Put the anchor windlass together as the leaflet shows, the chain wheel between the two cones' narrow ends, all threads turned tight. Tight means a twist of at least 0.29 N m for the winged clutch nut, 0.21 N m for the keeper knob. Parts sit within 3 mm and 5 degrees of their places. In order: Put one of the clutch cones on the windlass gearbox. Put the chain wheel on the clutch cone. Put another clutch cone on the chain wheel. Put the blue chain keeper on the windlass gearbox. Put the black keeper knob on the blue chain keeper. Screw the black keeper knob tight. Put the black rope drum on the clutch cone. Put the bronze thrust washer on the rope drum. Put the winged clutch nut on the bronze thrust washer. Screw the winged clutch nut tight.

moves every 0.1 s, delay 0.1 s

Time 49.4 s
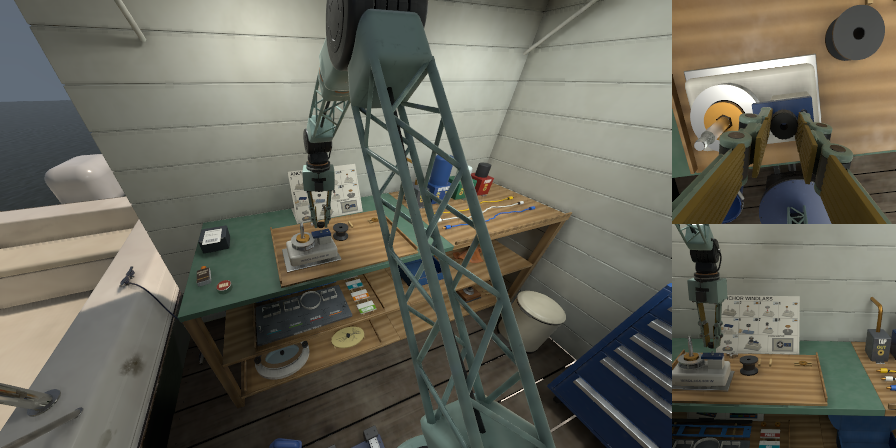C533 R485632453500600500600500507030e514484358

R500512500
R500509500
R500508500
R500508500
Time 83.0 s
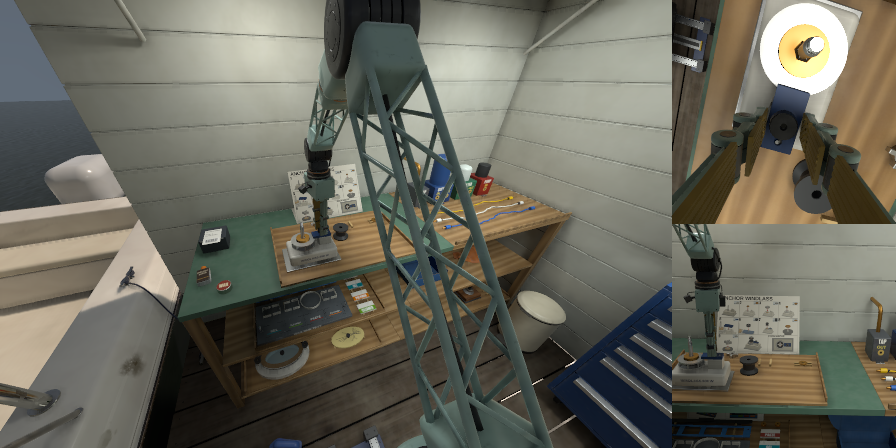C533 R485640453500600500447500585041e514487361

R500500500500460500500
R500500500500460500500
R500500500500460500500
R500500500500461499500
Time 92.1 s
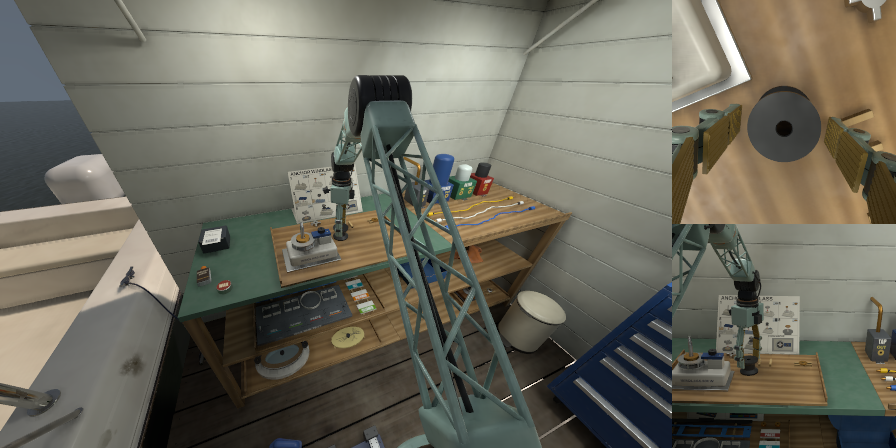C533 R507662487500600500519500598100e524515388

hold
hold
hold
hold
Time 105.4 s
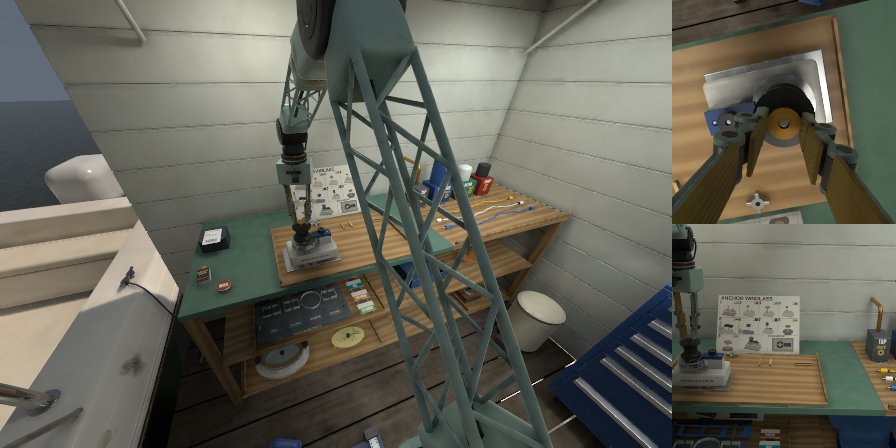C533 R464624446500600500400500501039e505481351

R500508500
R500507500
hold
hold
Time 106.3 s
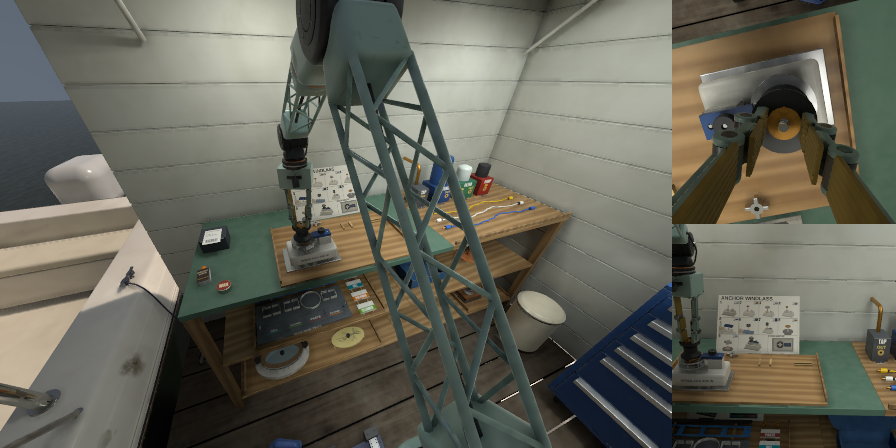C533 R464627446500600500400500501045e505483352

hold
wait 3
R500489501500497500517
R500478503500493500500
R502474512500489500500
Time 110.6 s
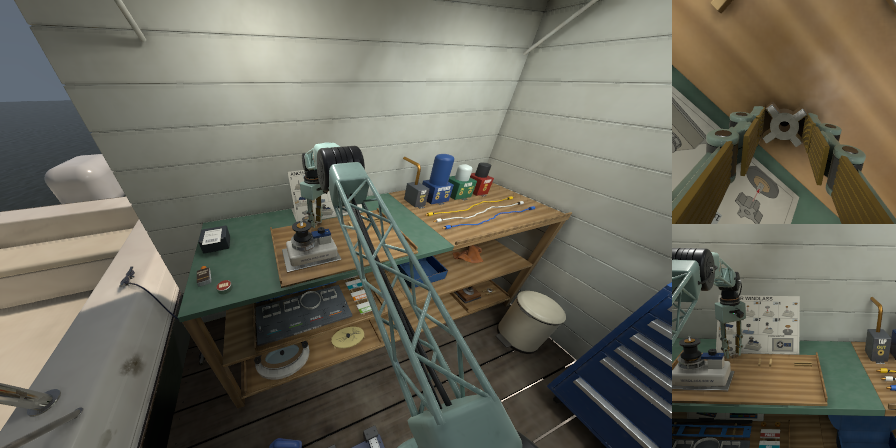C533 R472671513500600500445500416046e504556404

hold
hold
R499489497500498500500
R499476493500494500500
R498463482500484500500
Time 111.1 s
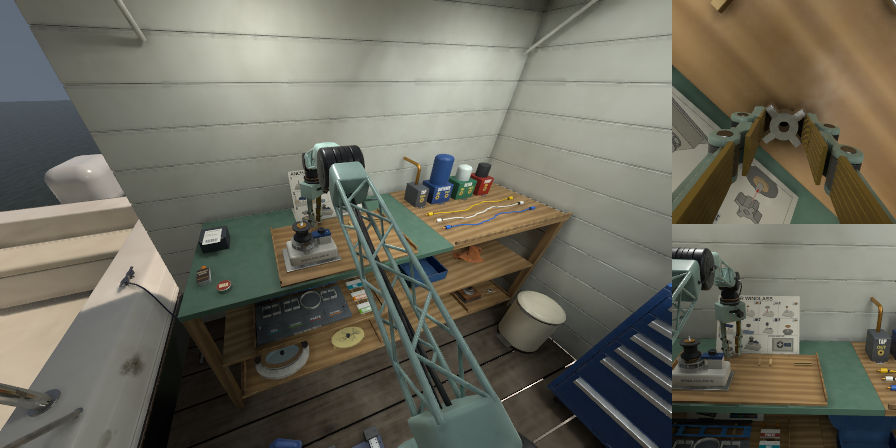C533 R472670513500600500446500416045e504554403

R497461471500475500500
R496459463500471500500
R495460460499471499500
R495463459498471499500
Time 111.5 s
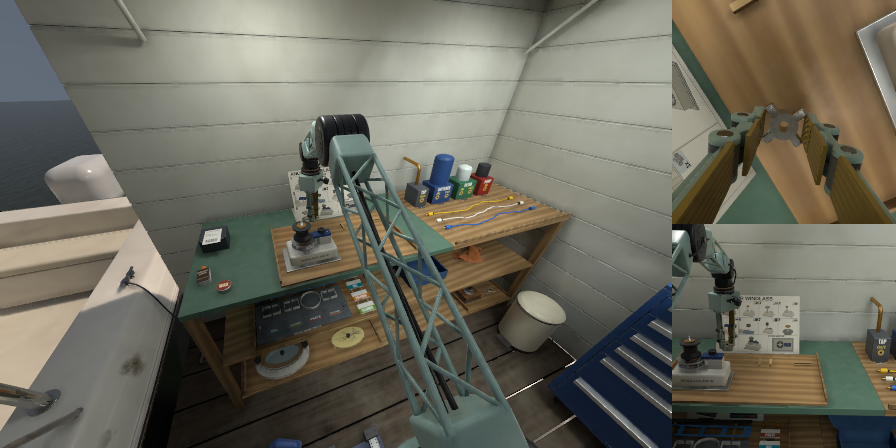C533 R471653502499600502477502403045e504531393

R495463460497470499500
R495463460497471499500
R495463460497471499500
R495464459498470499500
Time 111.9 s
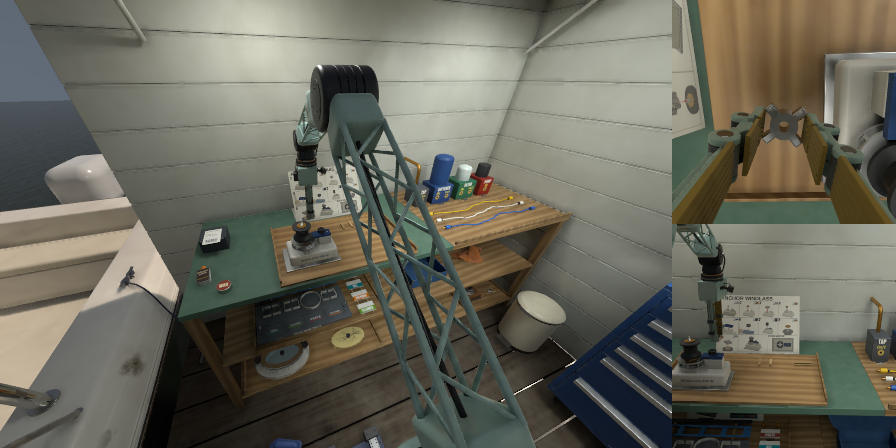C533 R469637484500600502522502402045e505509378

R495465458498470499500
R495469458497471499500
R495474459497471499500
R494483459497471500500
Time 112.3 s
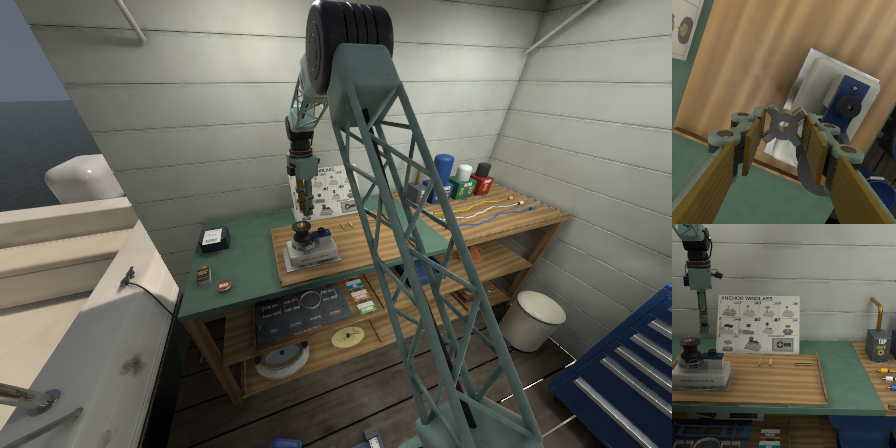C533 R467623466500600502562502422045e506491363

R495491461498471500500
R496497468498471499500
R496498476498473499500
R497500488498483500500
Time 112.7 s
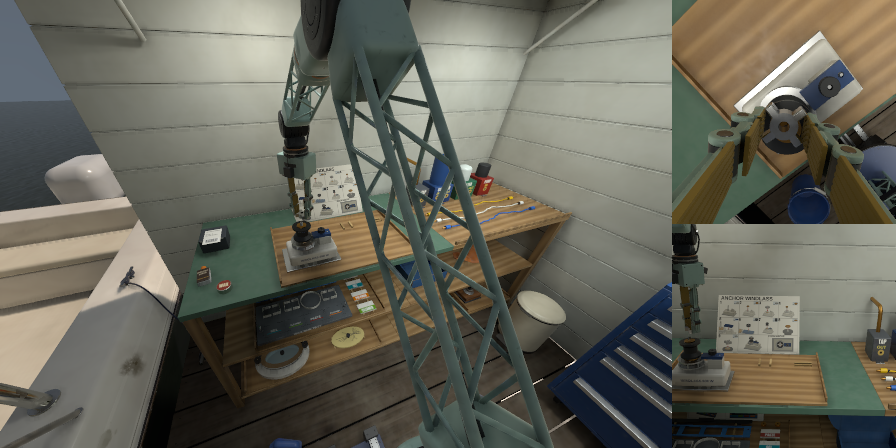C533 R465618449500600502590501457045e506480350

R500500497
hold
hold
R499505500
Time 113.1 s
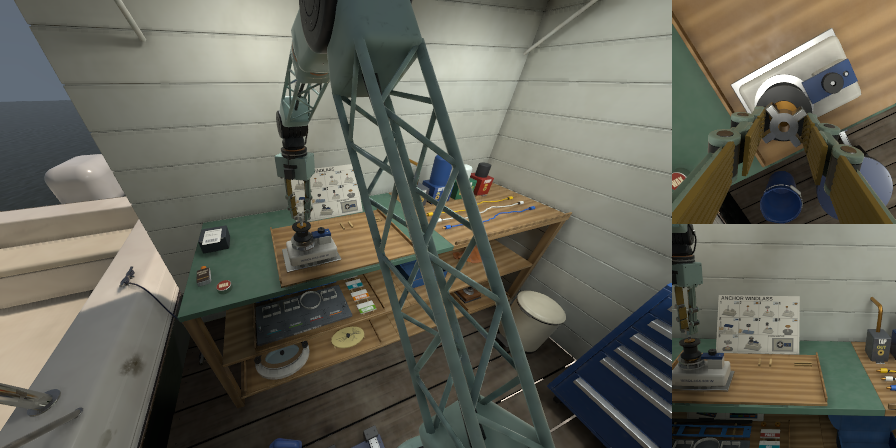C533 R465618446500600500596500471045e506479349

R499510499
R500511500
R501508500
R500507500
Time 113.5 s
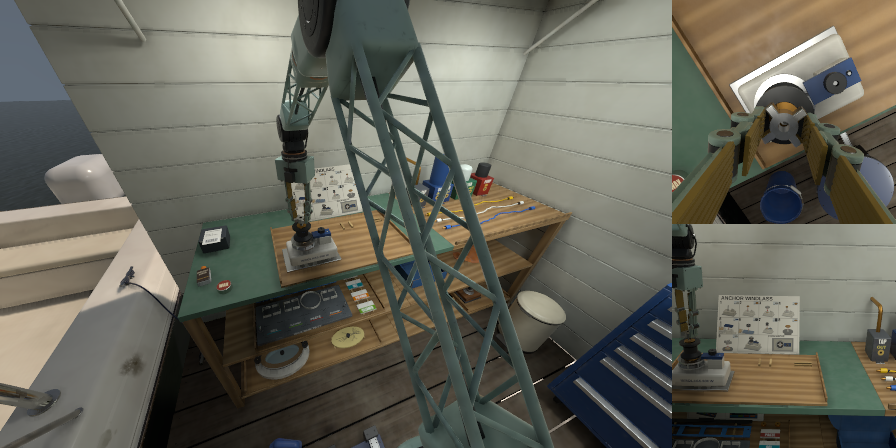C533 R464621446500600500596500471045e506481350

R500506500
R500503500
hold
hold
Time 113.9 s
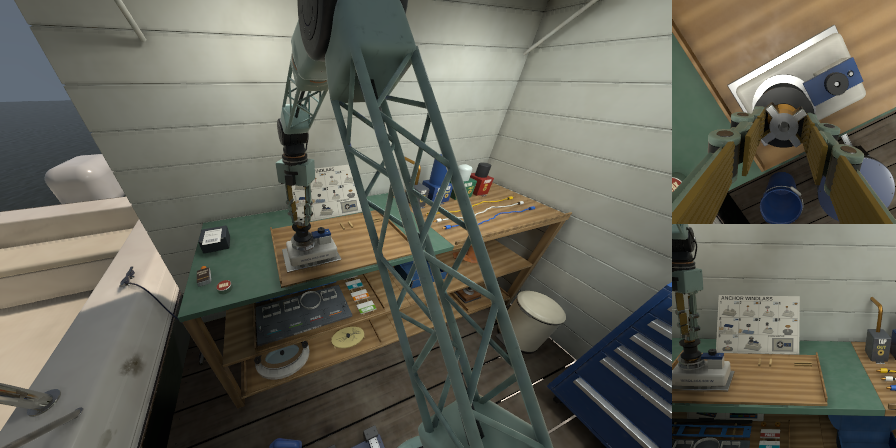C533 R465623446500600500596500471045e505481351

R500502500500517500500
R500502500500535500500
R500502500500541500500
R500502500500540500500
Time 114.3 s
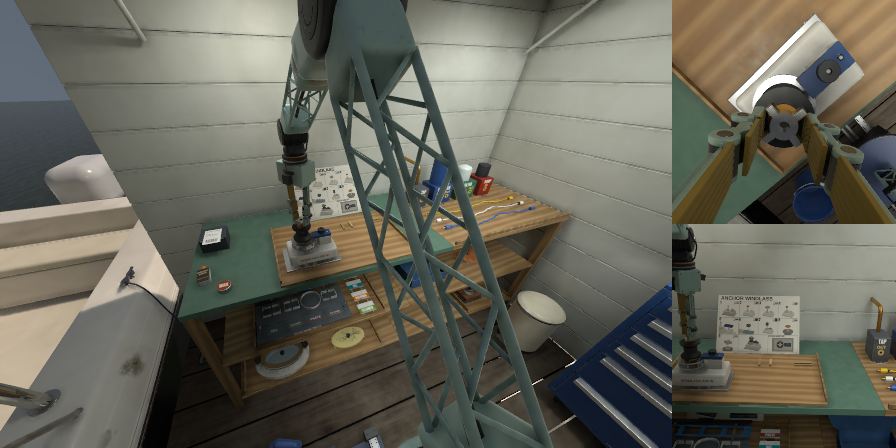C533 R465623446500600500581500441045e506481351

R500502500500540500500
R500502500500540500500
R500502500500541500500
R500502500500541500500
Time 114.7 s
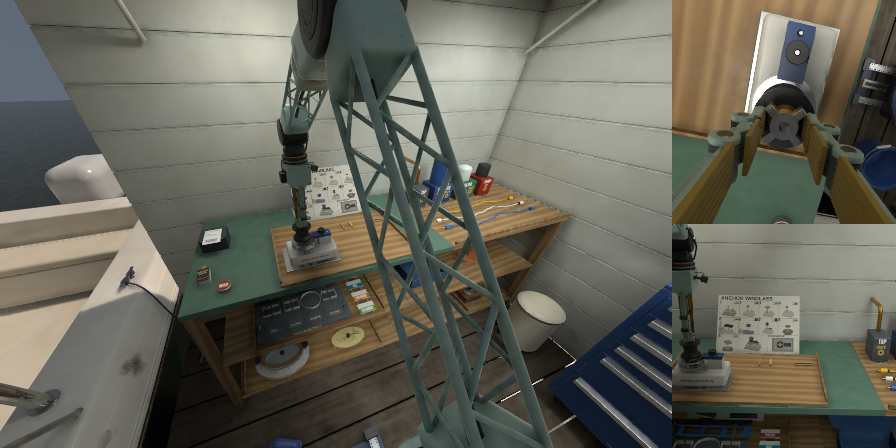C533 R465624446500600500533500405045e505481351

R500502500500540500500
R500502500500540500500
R500502500500540500500
R500502500500540500500
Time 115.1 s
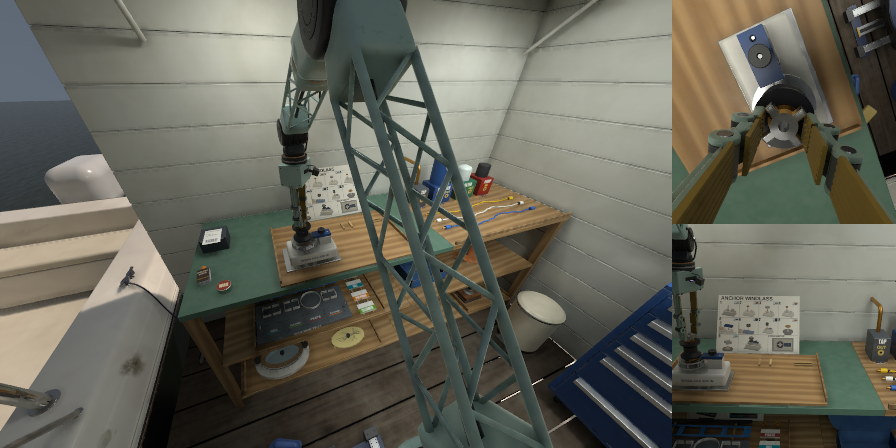C533 R465624446500600500472500404045e505481351

R500502500500540500500
R500502500500540500500
R500502500500541500500
R500502500500541500500
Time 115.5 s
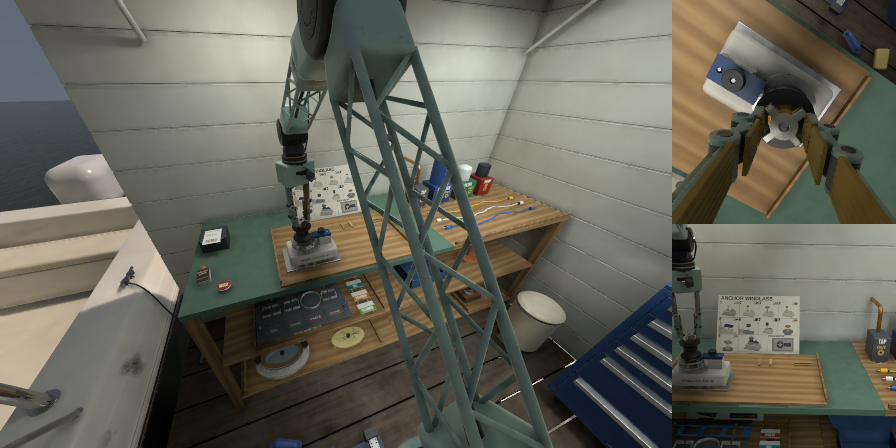C533 R465624446500600500422500437045e505481351

R500502500500541500500
R500502500500541500500
R500502500500541500500
R500502500500541500500
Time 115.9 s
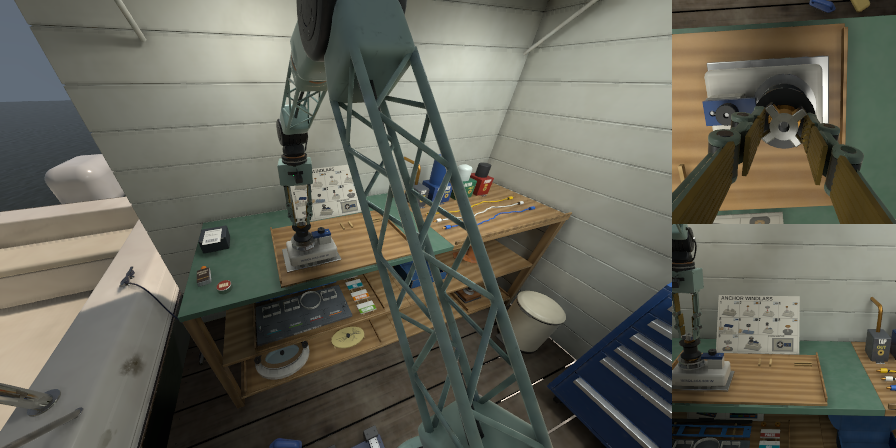C533 R465624446500600500400500494045e505481351

R500502500500542500500
R500502500500542500500
R500502500500541500500
R500502500500541500500
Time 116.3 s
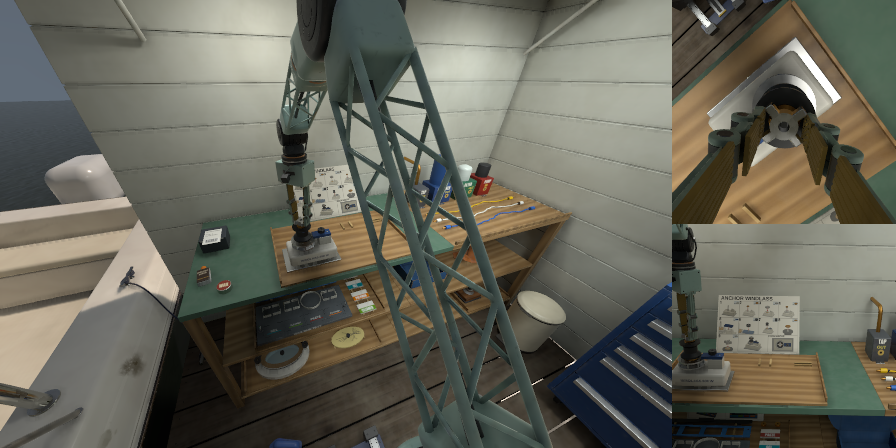C533 R465624446500600500416500554045e505481351

R500502500500542500500
R500502500500541500500
R500502500500541500500
R500502500500541500500
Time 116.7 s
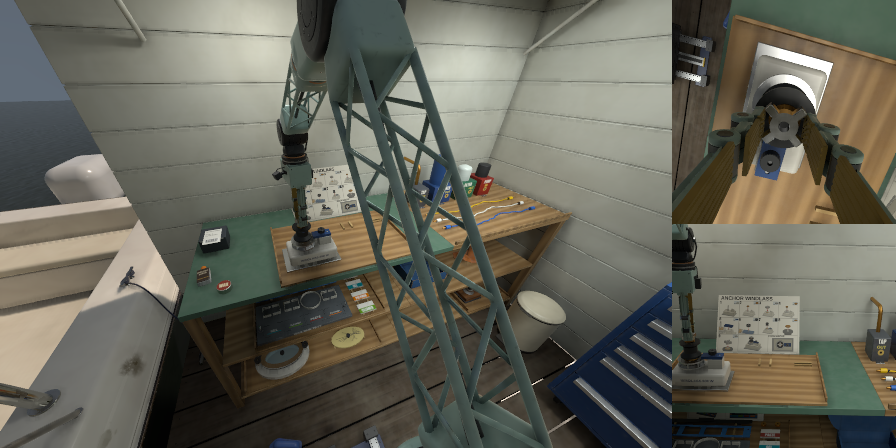C533 R465624446500600500463500593045e505482351

R500502500500541500500
R500502500500542500500
R500502500500542500500
R500502500500541500500
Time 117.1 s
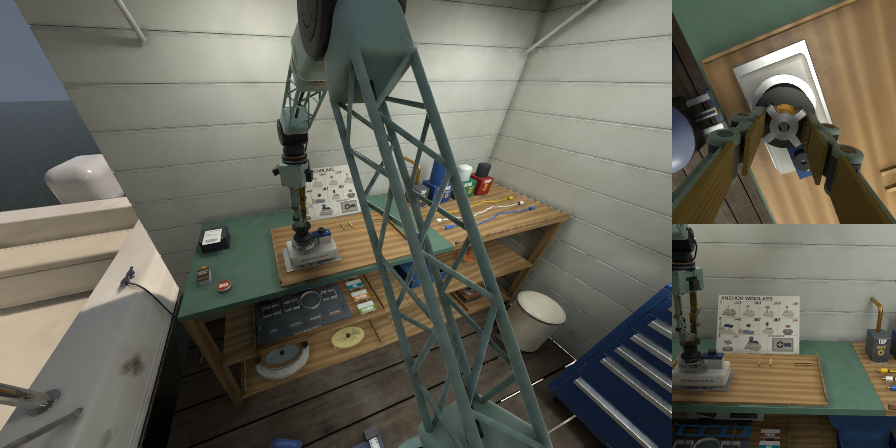C533 R465624446500600500524500597045e505482351

R500502500500541500500
R500502500500540500500
R500502500500530500500
R500502500500518500522
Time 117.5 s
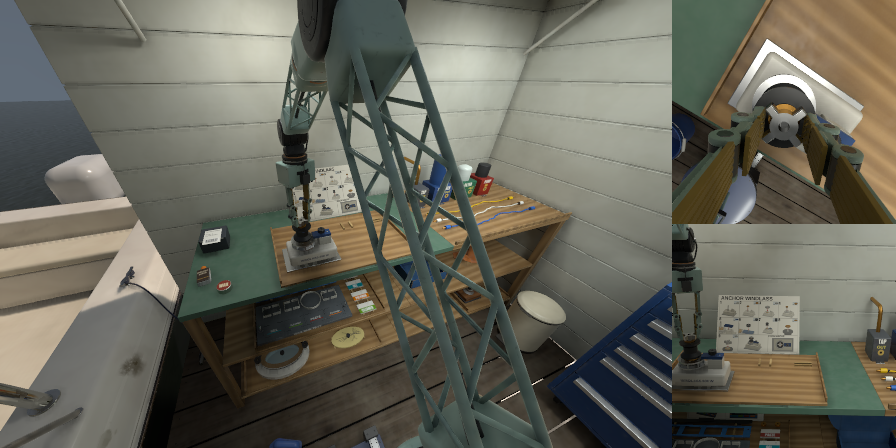C533 R465624446500600500575500567045e505482351

R500502500500509500500
hold
hold
hold
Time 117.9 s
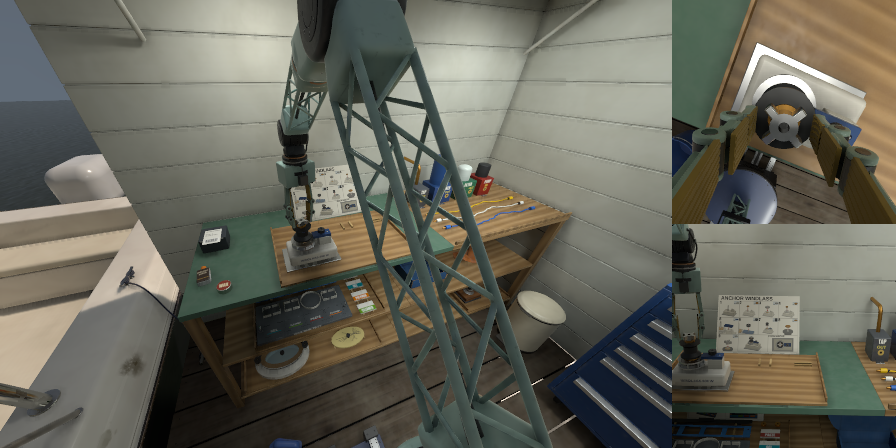C533 R465624446500600500582500558067e505482351

hold
R500500500500498500500
R500500500500484500500
R500500500500469500500
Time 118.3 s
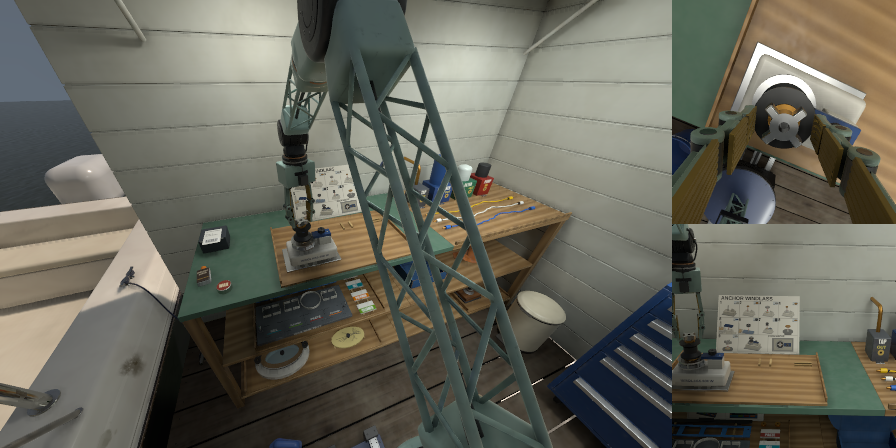C533 R465624446500600500579500561067e505482351

R500500500500461500500
R500500500500460500500
R500500500500460500500
R500500500500460500500
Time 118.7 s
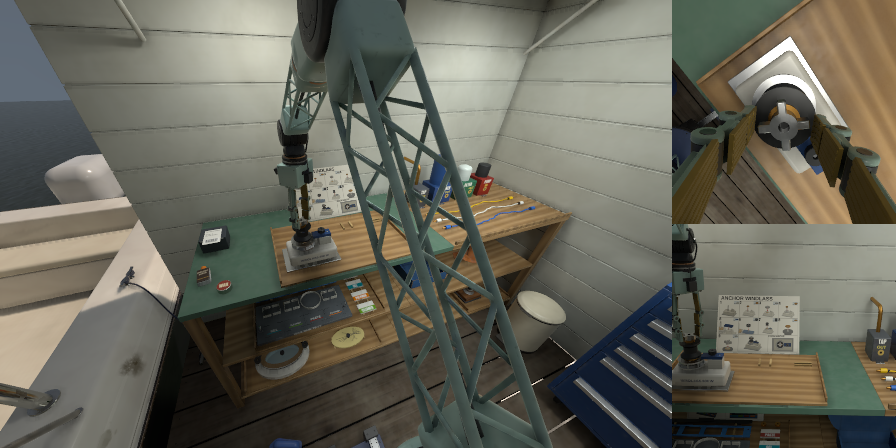C533 R465624446500600500532500595067e505482351

R500500500500460500500
R500500500500460500500
R500500500500460500500
R500500500500460500500
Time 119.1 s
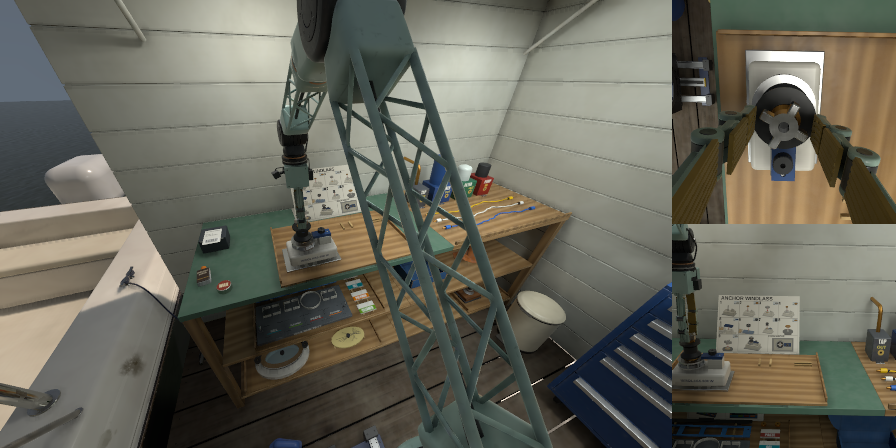C533 R465624446500600500471500596067e505482351

R500500500500460500500
R500500500500461500500
R500500500500461500500
R500500500500460500500
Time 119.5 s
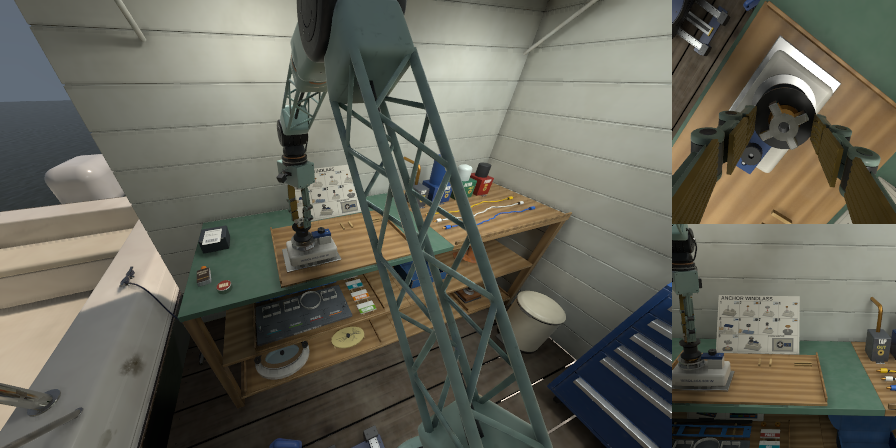C533 R465624446500600500421500562067e505482351

R500500500500460500500
R500500500500460500500
R500500500500460500500
R500500500500460500500
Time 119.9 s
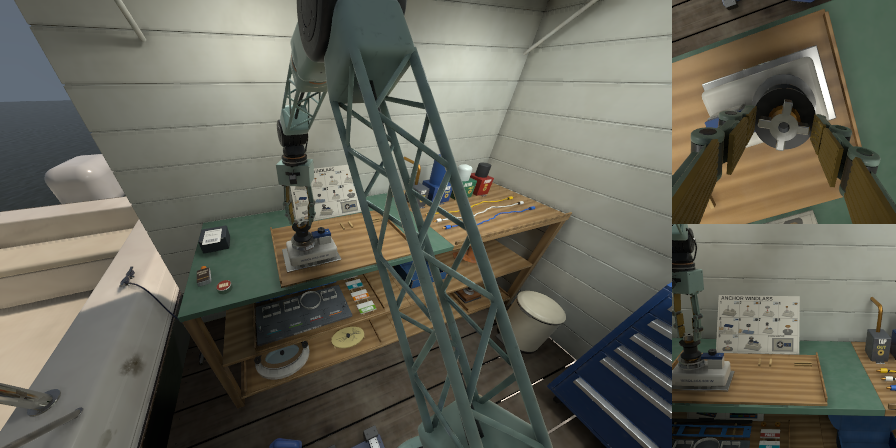C533 R465624446500600500400500504067e505482351

R500500500500460500500
R500500500500460500500
R500500500500460500500
R500500500500460500500
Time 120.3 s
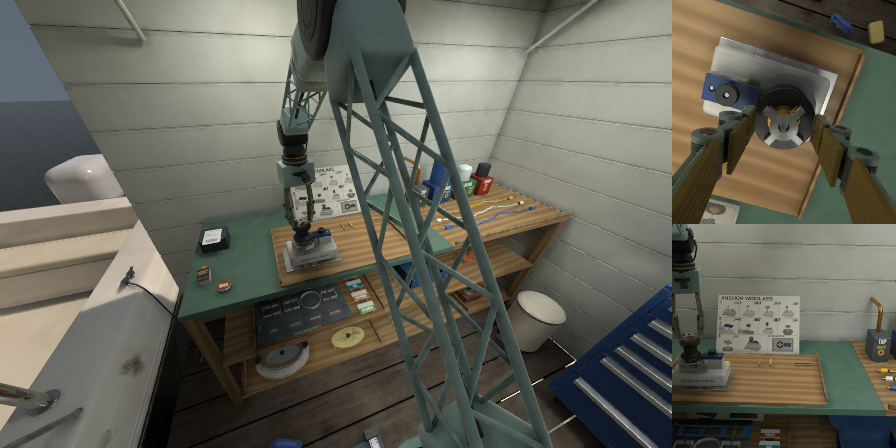C533 R465624446500600500416500446067e505481351

R500500500500461500500
R500500500500461500500
R500500500500460500500
R500500500500460500500
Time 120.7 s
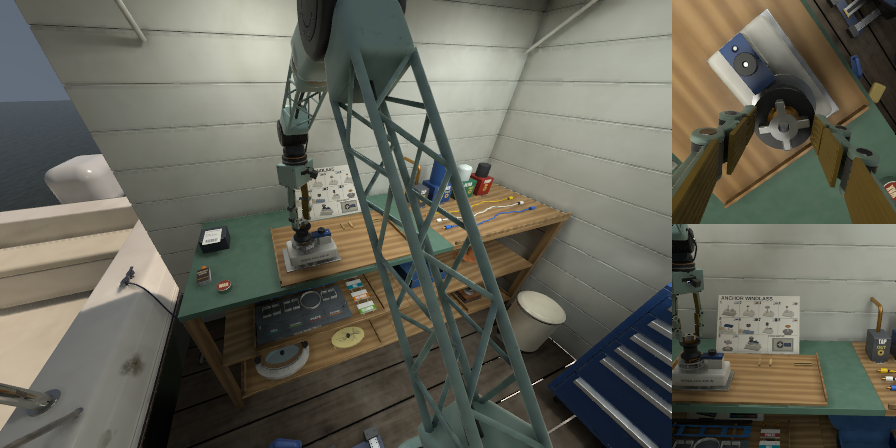C533 R465624446500600500463500407067e505482351

R500500500500460500500
R500500500500460500500
R500500500500460500500
R500500500500460500500
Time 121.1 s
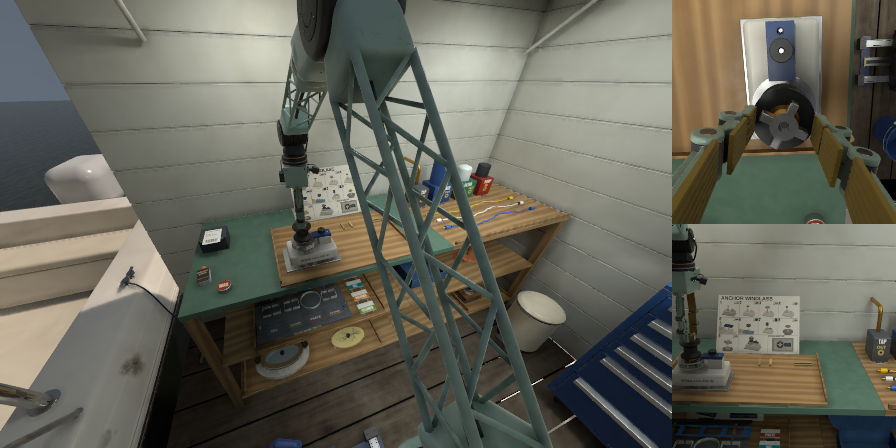C533 R465624446500600500523500403067e505482351

R500500500500461500500
R500500500500461500500
R500500500500460500500
R500500500500460500500
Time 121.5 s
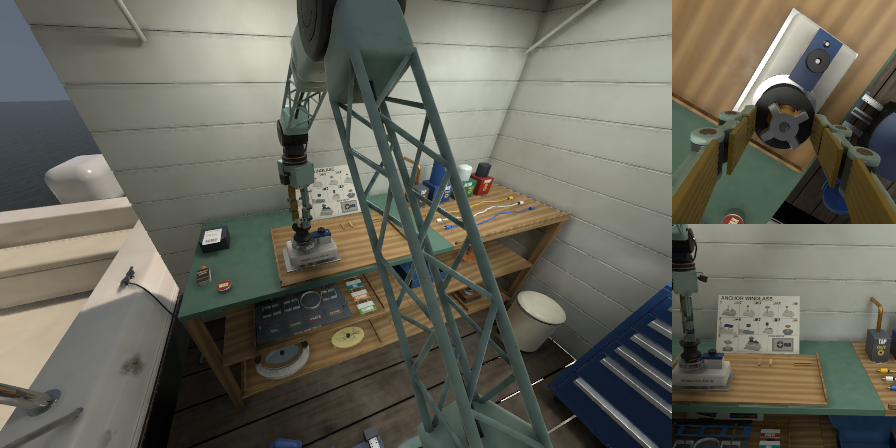C533 R465624446500600500575500434067e505482351

R500500500500461500500
R500500500500470500500
R500500500500482500500
R500500500500492500500
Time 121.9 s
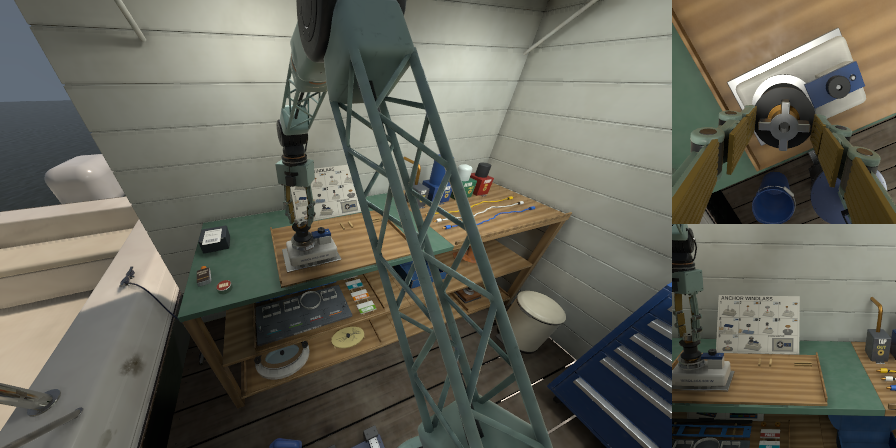C533 R464624446500600500598500479067e505482351

hold
hold
R500500500500500500477
hold
hold
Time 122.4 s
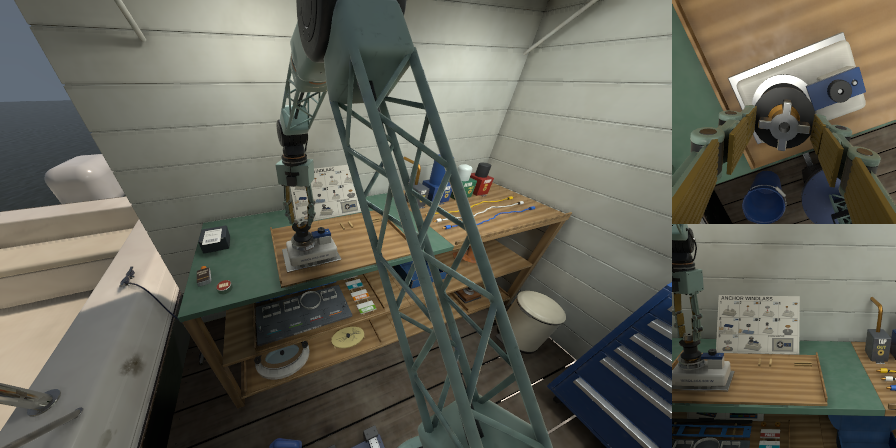C533 R464624446500600500599500483067e505482351

hold
hold
hold
R500500500500517500500
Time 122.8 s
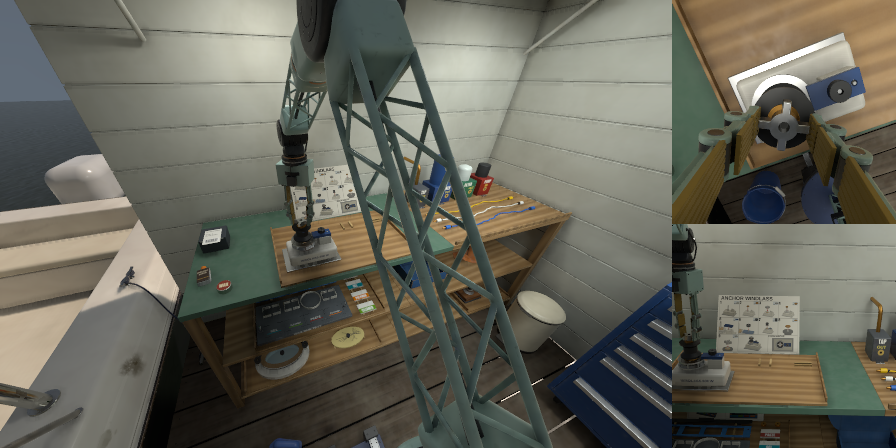C533 R465624446500600500599500483057e505482351

R500500500500534500500
R500500500500540500500
R500500500500540500500
R500500500500540500500
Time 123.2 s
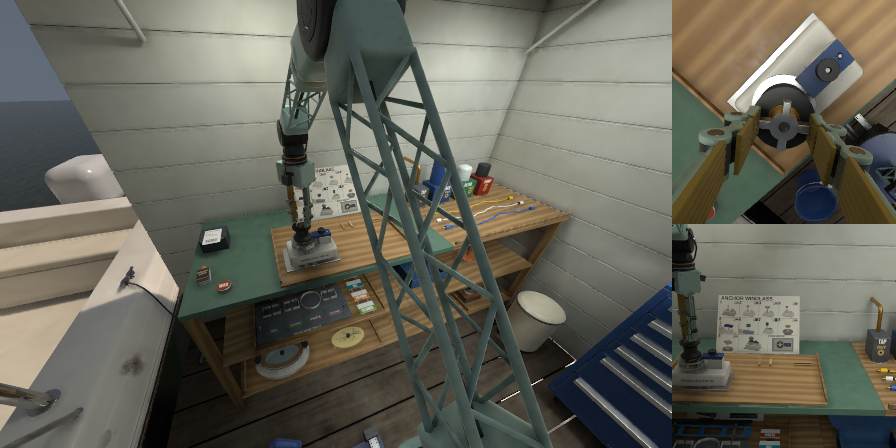C533 R465624446500600500579500439057e505482351

R500500500500540500500
R500500500500540500500
R500500500500540500500
R500500500500540500500
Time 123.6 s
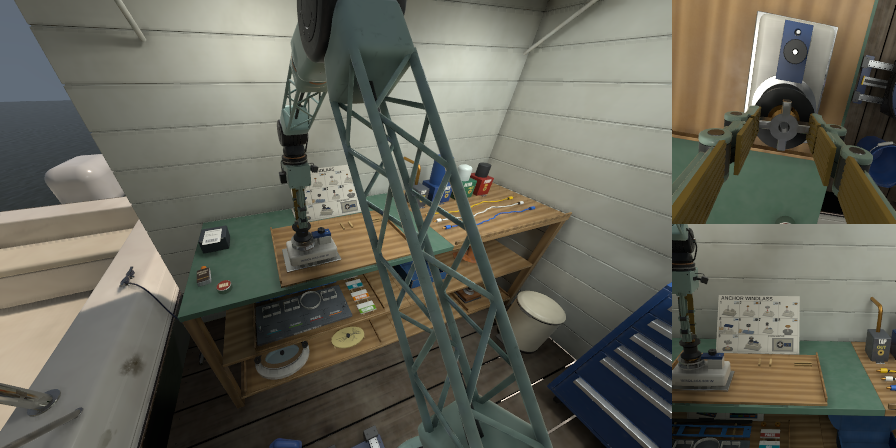C533 R465624446500600500530500404057e505482351

R500500500500540500500
R500500500500540500500
R500500500500540500500
R500500500500540500500
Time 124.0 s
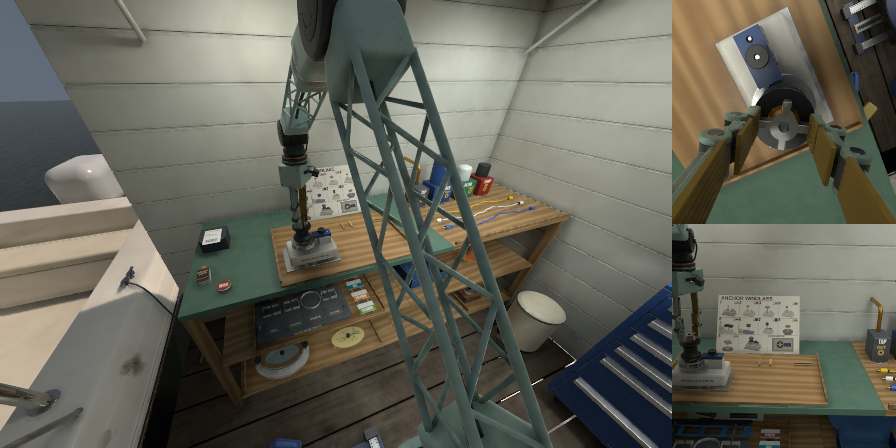C533 R465624446500600500469500405057e505482351

R500500500500541500500
R500500500500540500500
R500500500500540500500
R500500500500540500500
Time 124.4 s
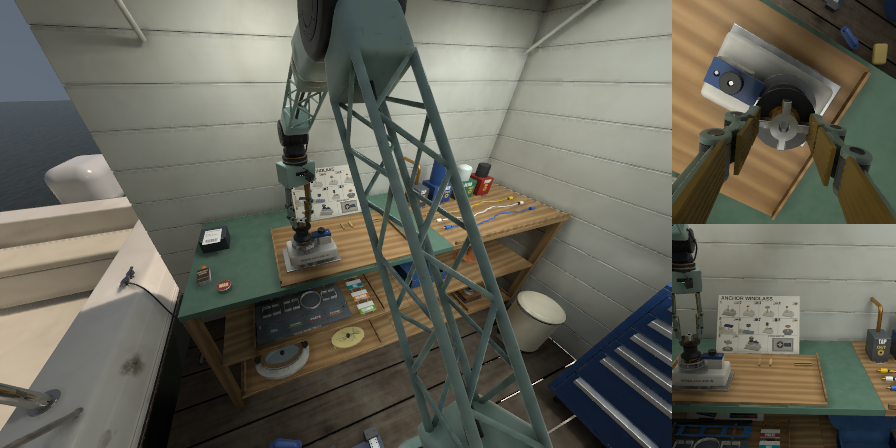C533 R465624446500600500419500441057e505482351

R500500500500540500500
R500500500500540499500
R500500500500540499500
R500500500500540500500
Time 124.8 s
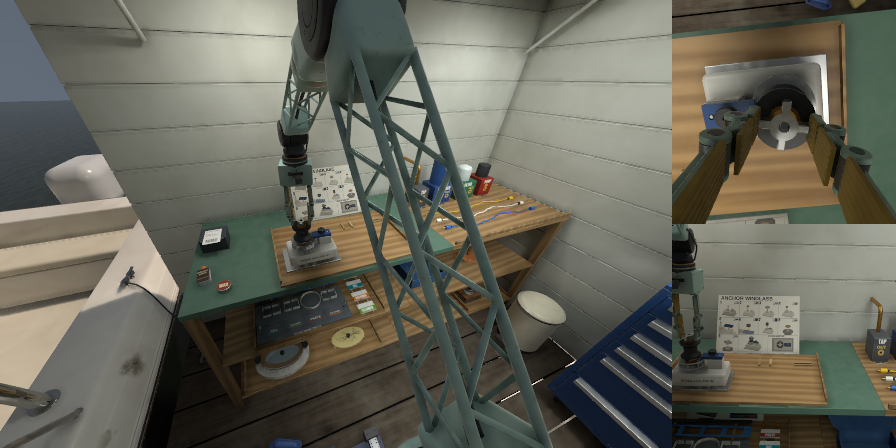C533 R465624446500600500400500498057e505482351

R500500500500540500500
R500500500500540499500
R499500500500540500500
R499500500500540500500
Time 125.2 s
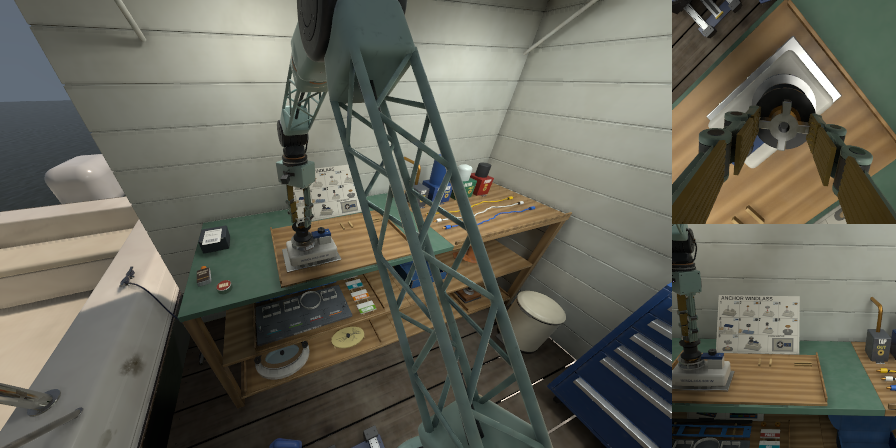C533 R465624446500600500417500557057e505481351

R500500500500540500500
R500500500500540500500
R500500500499540500500
R500500500500540500500
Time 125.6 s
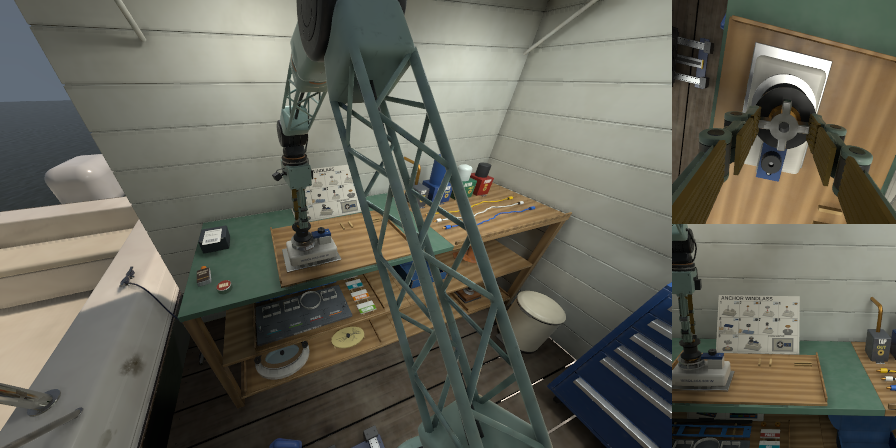C533 R465625446500600500465500594057e505481351

R500500500500540500500
R499500500499540500500
R500500500500540500500
R500500500500540500500
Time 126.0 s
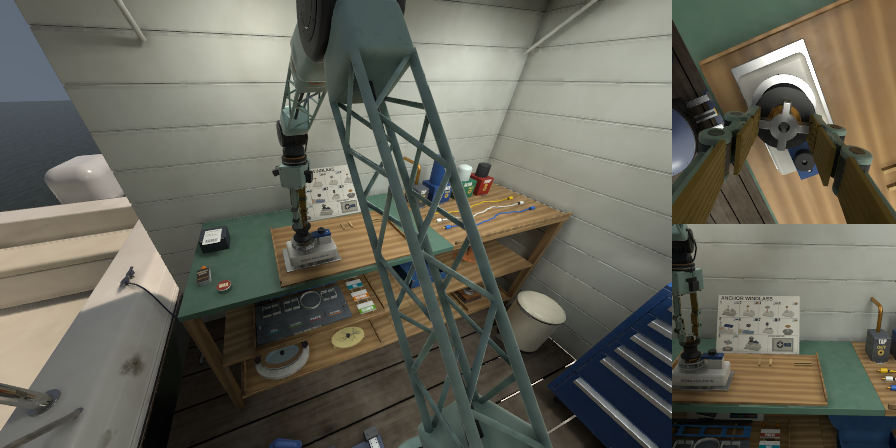C533 R465625446500600500526500597057e505482351

R500500500500540501500
R500500500500538501500
R500500500500528500500
R499500500500517500510
